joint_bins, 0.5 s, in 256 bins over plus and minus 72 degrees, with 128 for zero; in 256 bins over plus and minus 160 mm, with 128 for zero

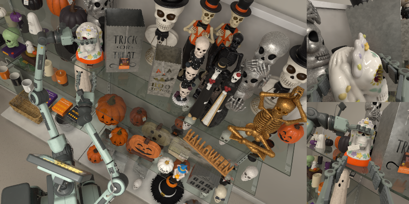R joints 131 -15 -55 76 -119 37 57, 267 412 1453, 19 97 14, 98 -19 0, 58. L joints 22 130 34 46 -55 73 -16, 334 595 1568, 100 5 0, 5 -100 -1, 99. Torso joints 273. Camera 193 -443 2412, 30 52 -80, 94 -30 16

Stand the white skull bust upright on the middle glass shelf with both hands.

133 126 123 122 133 125 128 128 133 128 126 137 126 127 135 197 128
